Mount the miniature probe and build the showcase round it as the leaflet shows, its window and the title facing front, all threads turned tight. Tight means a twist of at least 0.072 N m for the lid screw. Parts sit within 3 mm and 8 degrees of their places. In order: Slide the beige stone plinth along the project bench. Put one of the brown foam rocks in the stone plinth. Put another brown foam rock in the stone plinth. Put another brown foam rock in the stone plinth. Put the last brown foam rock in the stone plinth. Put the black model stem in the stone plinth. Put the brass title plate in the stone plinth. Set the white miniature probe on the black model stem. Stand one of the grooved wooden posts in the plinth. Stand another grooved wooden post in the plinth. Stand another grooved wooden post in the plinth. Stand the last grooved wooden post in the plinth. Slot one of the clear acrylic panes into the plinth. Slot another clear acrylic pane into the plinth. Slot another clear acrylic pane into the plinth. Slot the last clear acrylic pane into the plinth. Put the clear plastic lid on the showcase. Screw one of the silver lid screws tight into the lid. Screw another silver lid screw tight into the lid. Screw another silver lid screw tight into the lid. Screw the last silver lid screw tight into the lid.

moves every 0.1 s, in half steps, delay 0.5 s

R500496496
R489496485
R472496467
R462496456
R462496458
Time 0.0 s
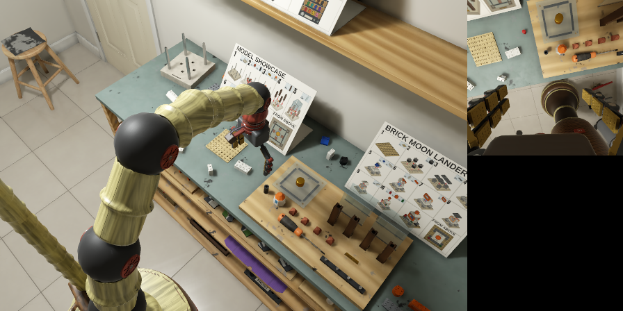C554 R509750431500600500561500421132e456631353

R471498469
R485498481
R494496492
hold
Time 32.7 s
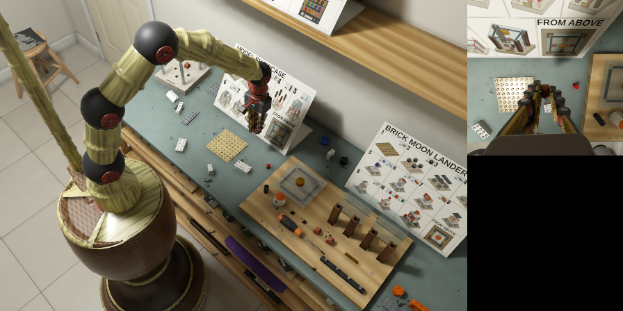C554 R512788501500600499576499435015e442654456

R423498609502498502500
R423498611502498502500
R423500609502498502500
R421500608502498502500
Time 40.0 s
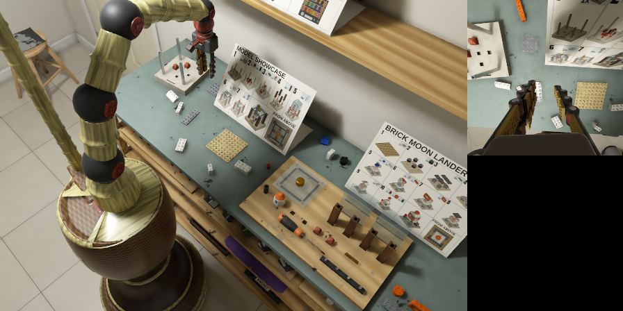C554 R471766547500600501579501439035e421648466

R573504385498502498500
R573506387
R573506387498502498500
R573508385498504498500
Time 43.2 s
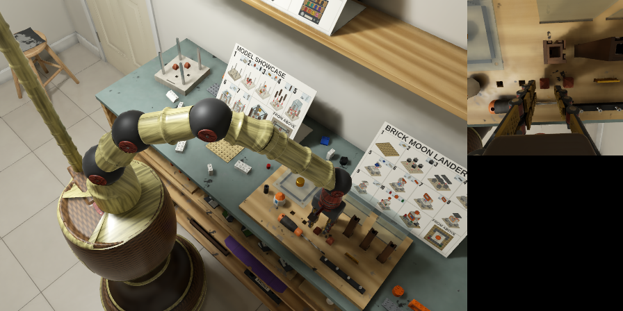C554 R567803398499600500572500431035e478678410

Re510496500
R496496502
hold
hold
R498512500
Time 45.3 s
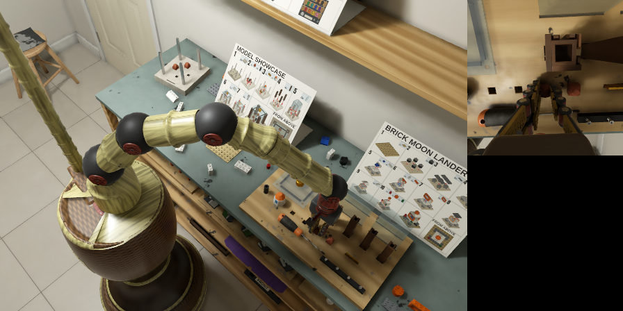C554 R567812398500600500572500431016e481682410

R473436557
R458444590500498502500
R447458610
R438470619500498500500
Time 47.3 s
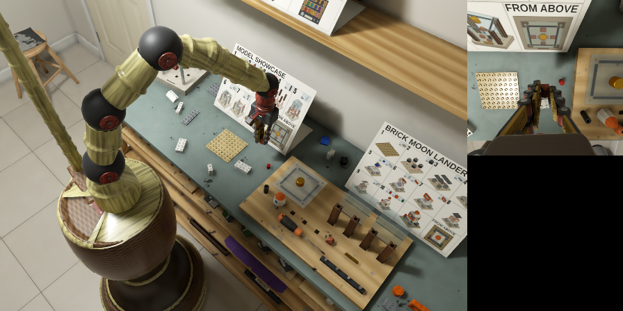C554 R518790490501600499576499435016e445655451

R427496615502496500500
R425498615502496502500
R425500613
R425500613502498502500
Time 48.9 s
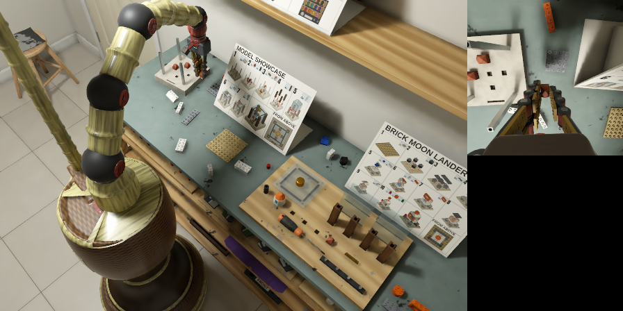C554 R454793585500600499581499441016e421672499

R494518504
R500506496
hold
hold
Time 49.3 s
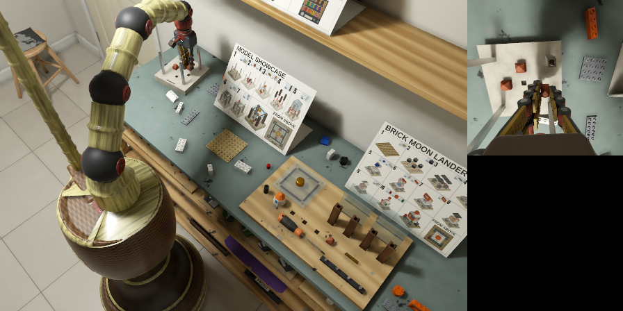C554 R440800600501600498581499442016e416682510

R500496498502500500500
hold
hold
hold
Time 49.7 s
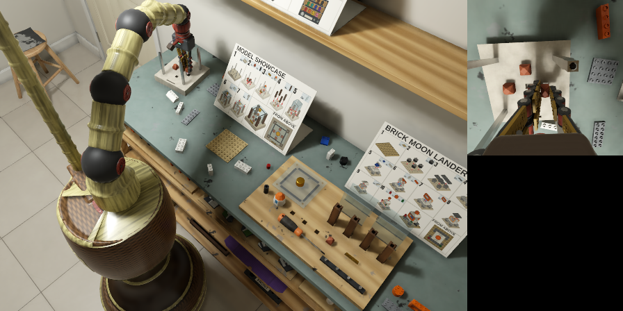C554 R440803601500600499582499442016e415684511

hold
R500496496
R502496494
hold
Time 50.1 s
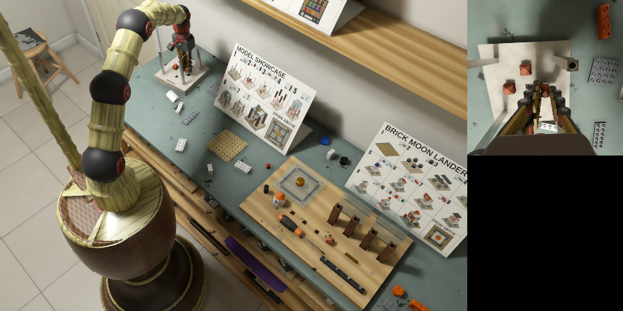C554 R440803601500600500582500442016e415684510

hold
R498496496
hold
R498498496
R498502496
R498508496
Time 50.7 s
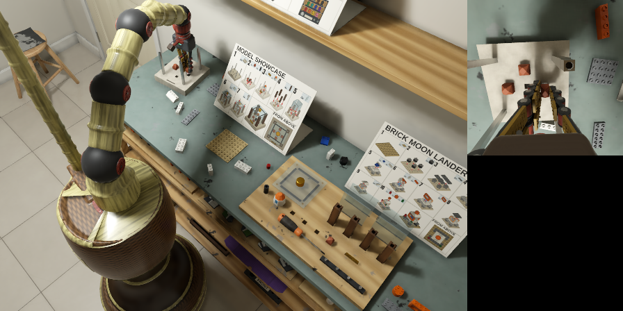C554 R440803600500600500582500442016e416684510

R498510496
R498512498
R500510498
R500510498
R500512496
R498510496
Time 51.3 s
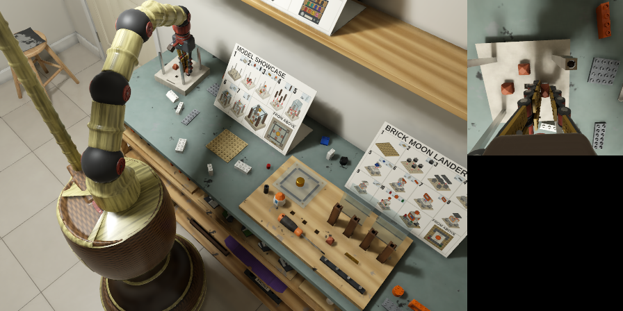C554 R440805600500600500582500442016e415684511

hold
hold
R500500496500500500516
hold
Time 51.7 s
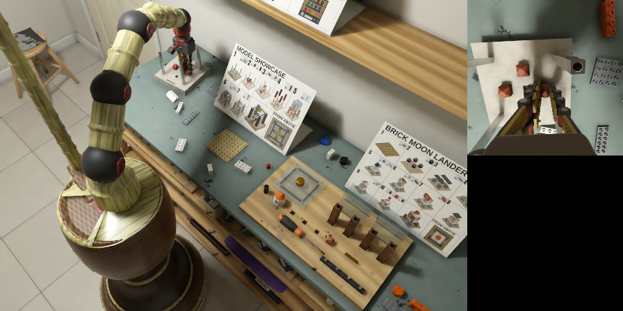C554 R440808600500600500582500442016e416686511

hold
hold
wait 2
R498494498
hold
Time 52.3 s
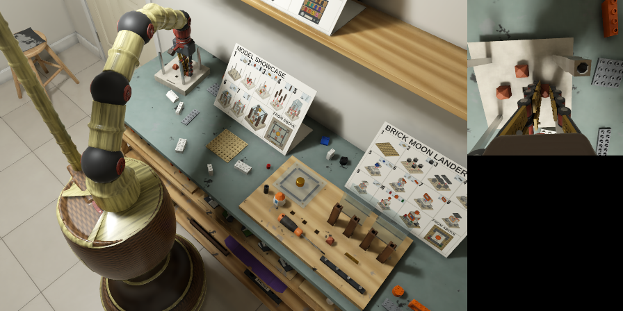C554 R440809600500600500582500442016e416686512

hold
hold
R500464496500500500504
R504434492
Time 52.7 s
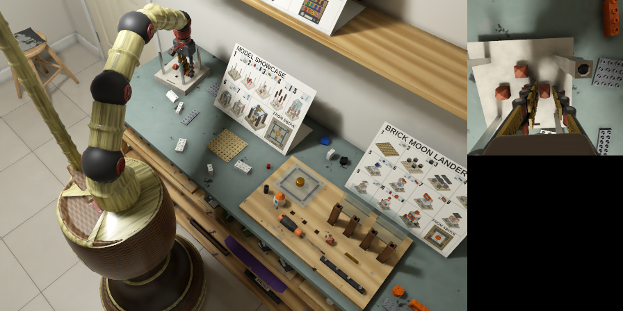C554 R440810600500600500582500442032e416687512

R525418477
R548428452
R571448427500502502500
R582464408
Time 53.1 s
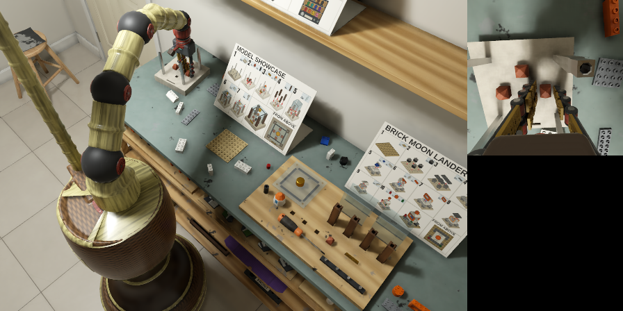C554 R440810600500600500582499442032e416686511

R585478394498502500500
R581482390498502500500
R579486388
R577488385498502500500
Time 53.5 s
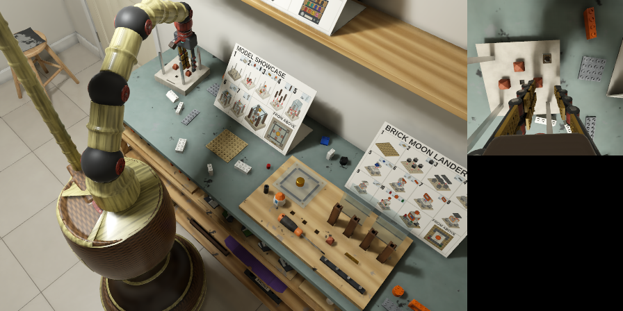C554 R446795594500600500582500442036e419675502

R577488385498502498500
R577490385498502498500
R577492385498502498500
R575494385498504500500
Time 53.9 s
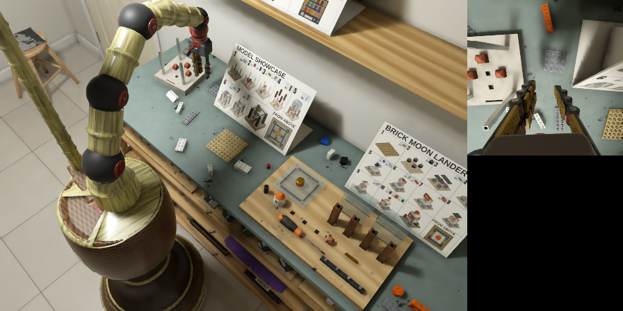C554 R464791573499600500581501441036e426665489

R575494385
R576494383
R574494383498502498500
R574496383
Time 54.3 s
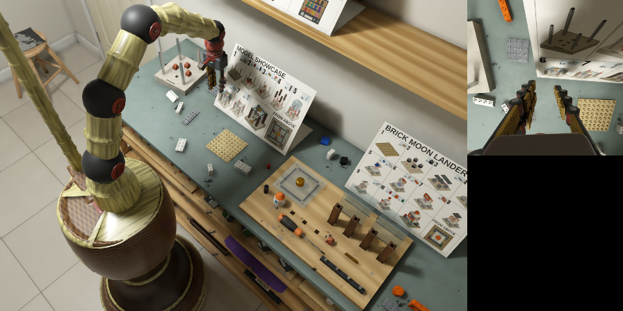C554 R480789549500600500580500440036e431659476

R574496383498502498500
R574498381498504500500
R572498381
R572498381
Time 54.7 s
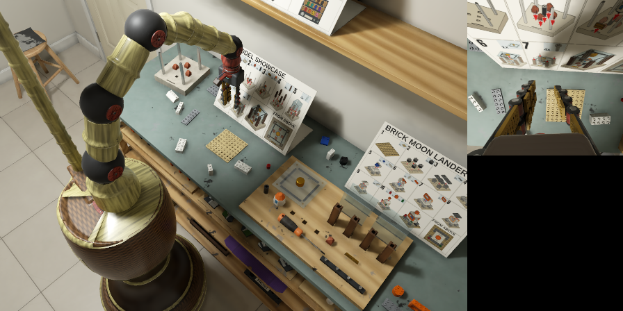C554 R495789525499600500579501438036e437655464

R572496381498502498500
R574496381
R574498383498502498500
R572500383498504498500
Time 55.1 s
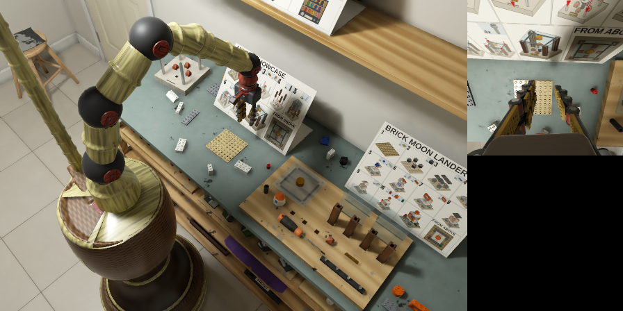C554 R510789501499600500577501436036e443654453

R570502381
R570500381
R570502381498502500500
R570500383
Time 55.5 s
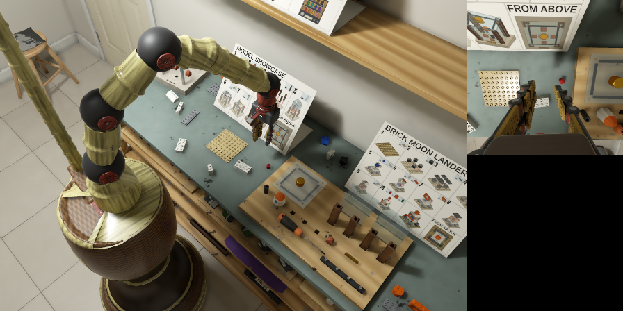C554 R525789477499600501577501436036e449655443

R570502383498502498500
R570504383498502498500
R568506383498502498500
R570506383498502498500
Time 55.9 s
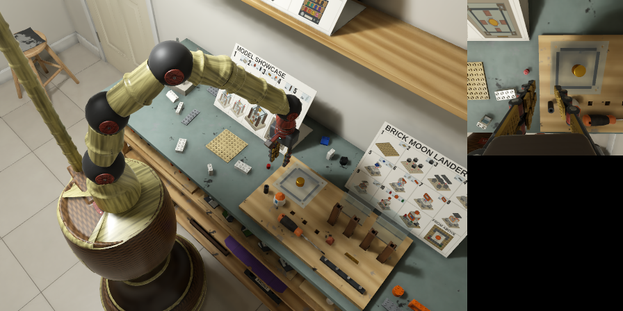C554 R540789452499600501575501434036e458659433

R568508383496502498500
R568512383496502498500
R565518387498502498500
R561526395
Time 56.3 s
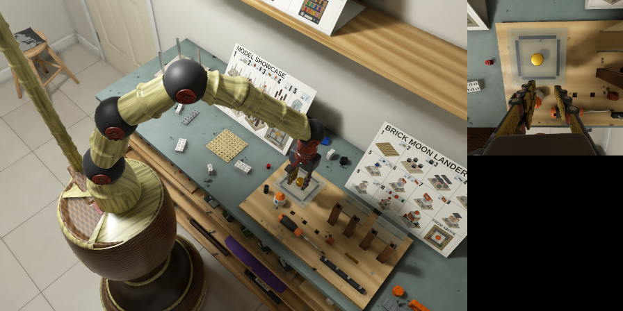C554 R554791428499600501574502433036e467665423

R544536422498502498500
R526540453
R511532480
R502518496
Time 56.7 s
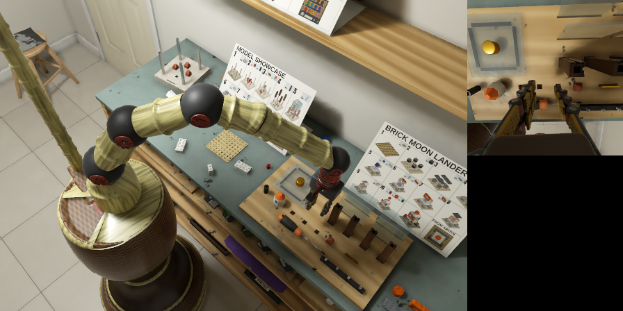C554 R568793403499600500573501432036e478676411

R498508502
hold
hold
hold
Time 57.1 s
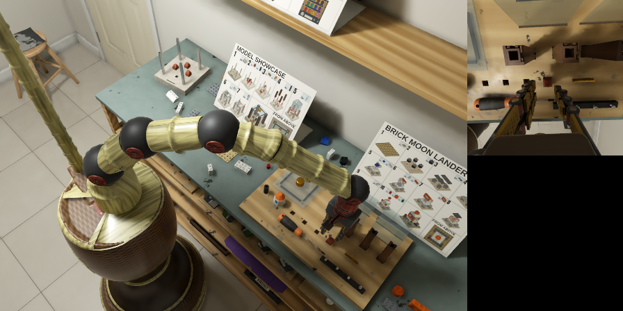C554 R577801388499600500573501431036e484686405

hold
hold
R496496504
R494496504
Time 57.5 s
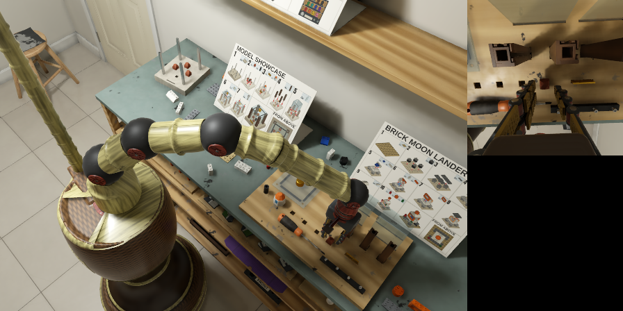C554 R577803388499600500573500431036e484686405

hold
hold
hold
R498512500
R498530502
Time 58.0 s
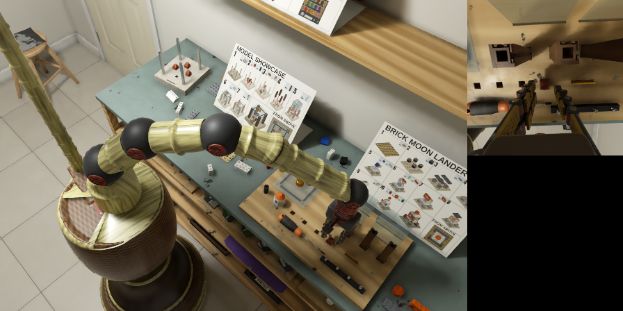C554 R577804389500600500573500431036e484686405

R498540502
R500532500500500498477
R498518500
hold
Re514504499
